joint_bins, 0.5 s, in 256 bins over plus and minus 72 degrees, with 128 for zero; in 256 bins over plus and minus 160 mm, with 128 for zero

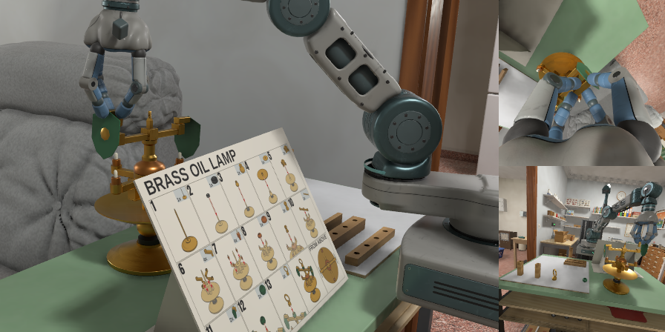R joints -19 -16 37 44 9 96 25, 618 315 305, 5 5 -100, 100 0 5, 9, tips 0 -15 157, 26 0 157, 0 13 157, -24 0 156. Torso joints 583. Base. Camera -136 1074 498, 52 -81 -26, -84 -55 4

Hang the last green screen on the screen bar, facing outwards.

130 125 128 131 133 125 126 0 128 128 128 128 128 128 128 128 128 128 128 128 128 128 128 128
